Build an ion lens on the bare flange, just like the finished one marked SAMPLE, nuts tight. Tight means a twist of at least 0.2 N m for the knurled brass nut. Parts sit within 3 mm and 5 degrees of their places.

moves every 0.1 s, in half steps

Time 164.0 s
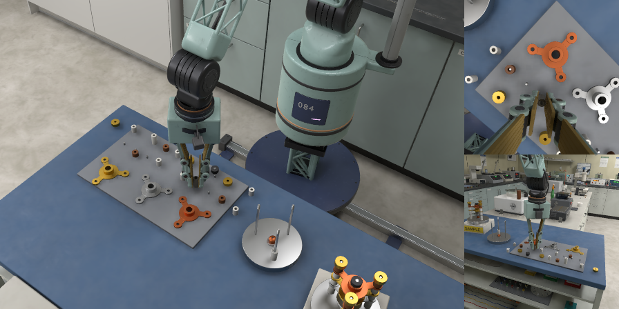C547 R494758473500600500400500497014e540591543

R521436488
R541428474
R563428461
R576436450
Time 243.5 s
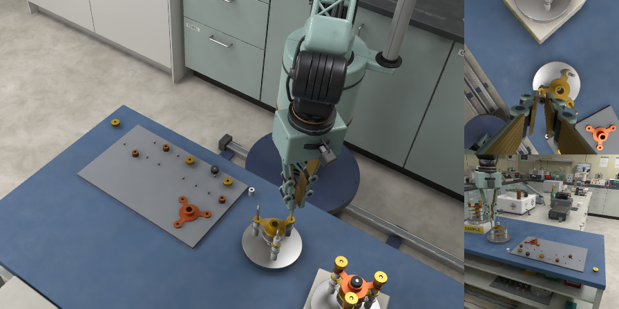C547 R552729436500600500405500470013e574586536

R500524500
R500546500
R500552500
R500540500
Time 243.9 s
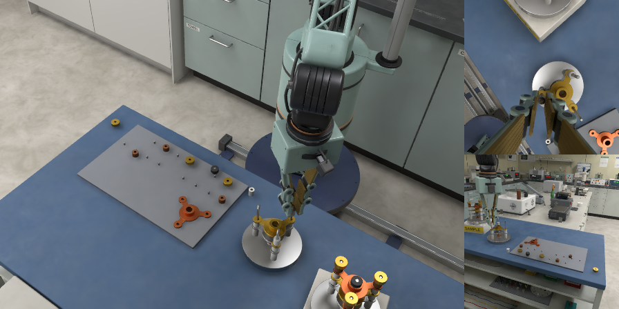C547 R552737436500600501405500470013e573589532

R500526500
R500514500
R500504500
hold
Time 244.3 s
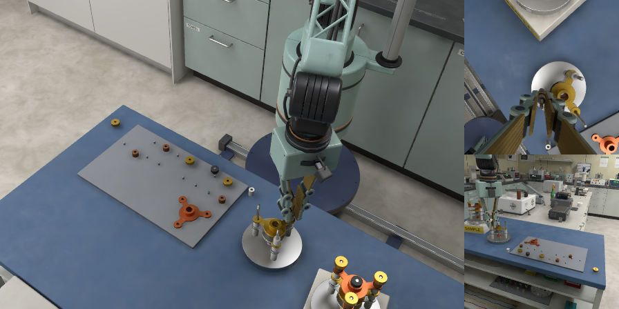C547 R552741435500600500405500470013e573590531

hold
R501500502500500500510
R500500500500500500509
R500500500
hold
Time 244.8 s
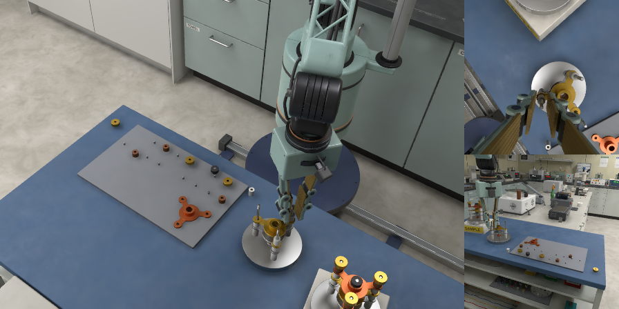C547 R552741435500600500405500470022e573590531

hold
hold
R500468500
R498434504
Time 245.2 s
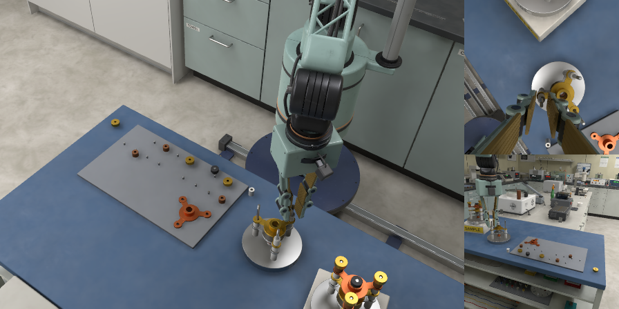C547 R552739435500600500405500470022e573589532

R488418520
R474436537
R460488562
R452540576
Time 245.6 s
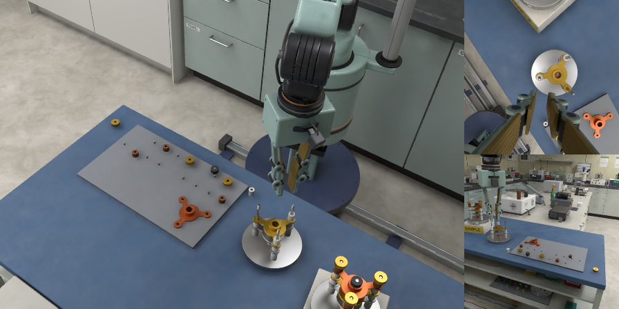C547 R547726444500600499405499470022e573582542

R448572579
R453574578
R455576574
R456574570
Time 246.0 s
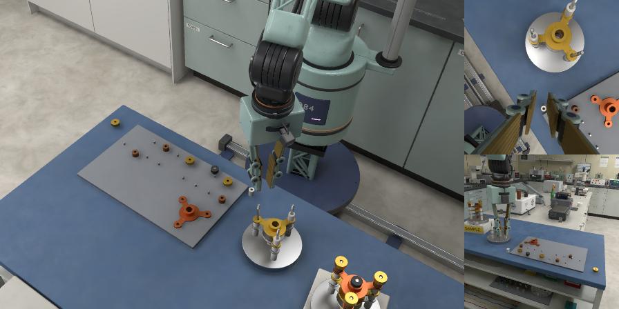C547 R536743460501600499405500470022e566582545

R465558558
R475538542
R487518521
R495506507
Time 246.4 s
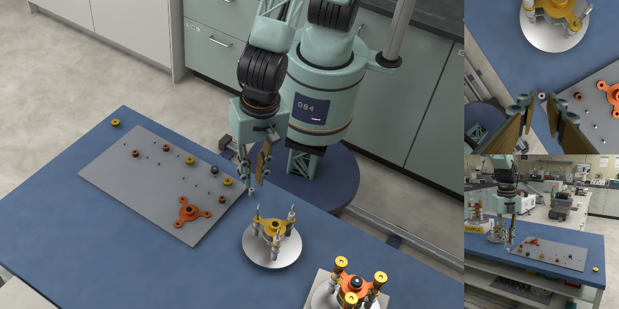C547 R530752470501600499405500470022e561583546

hold
hold
R500514500
R500530500
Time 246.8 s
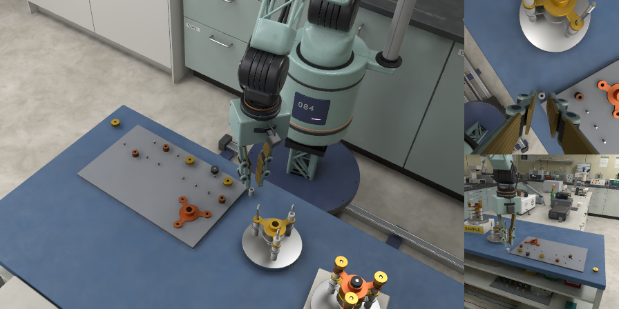C547 R530754470500600500405500470022e561583545

R500538500
R500534500
R499524498
R500516500
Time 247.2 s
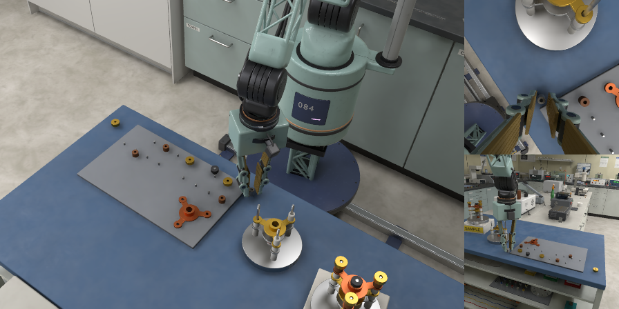C547 R530761470500600500405500470022e559586540

hold
hold
R500500500
R500500500500500500478
hold
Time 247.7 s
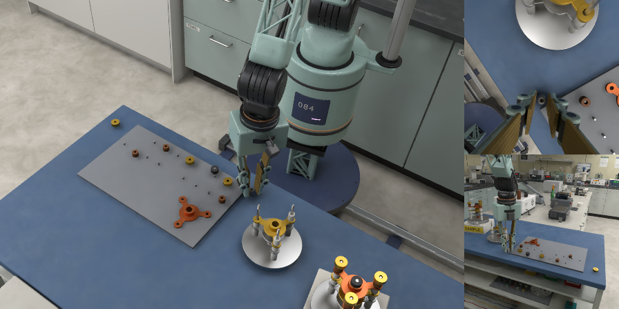C547 R530761470500600500405500470022e559587540

hold
hold
hold
hold
R500482500
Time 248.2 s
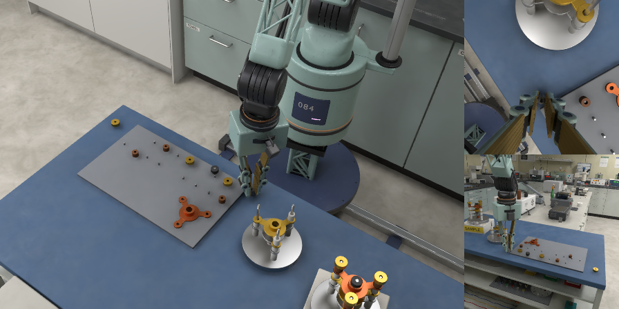C547 R530761470500600500405500470013e559587540

R500458497
R501428492500498500500
R500412482500496500500
R502402465502494499500
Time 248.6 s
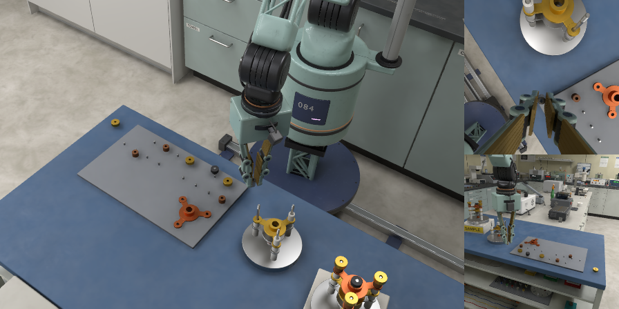C547 R530747468499600499405499468013e563581547

R503404443502492499500
R504416427503490500500
R505426415502490499500
R505448402500492500500
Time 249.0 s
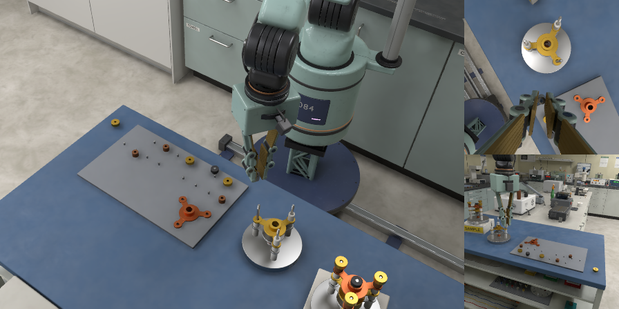C547 R531730456499600500407500463013e566581547

R504468401500492500500
R505494415497494500500
R503512441497496500500
R501514470
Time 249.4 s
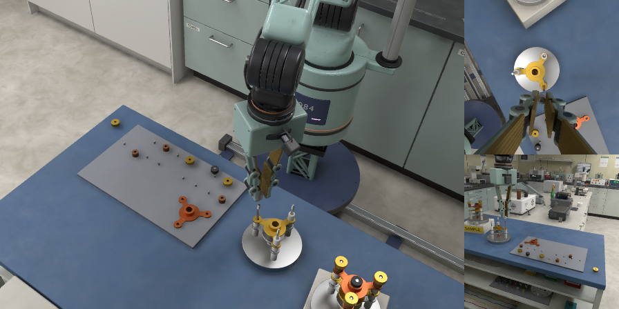C547 R532725436500600502409501458013e565588535

hold
hold
hold
hold
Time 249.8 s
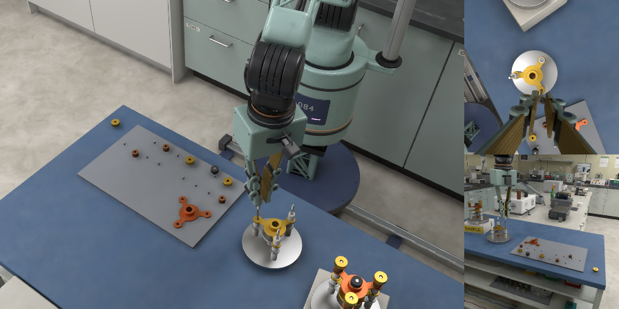C547 R532725435500600500409500458013e565588535

hold
hold
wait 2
R500506500
R498510501
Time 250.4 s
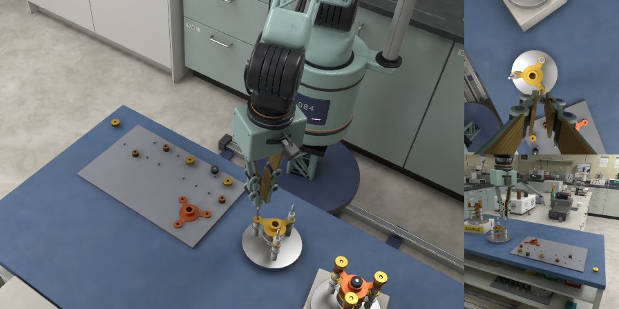C547 R532726435500600500409500458013e565589535

R498510501
R500508500
R500510500
R500514500
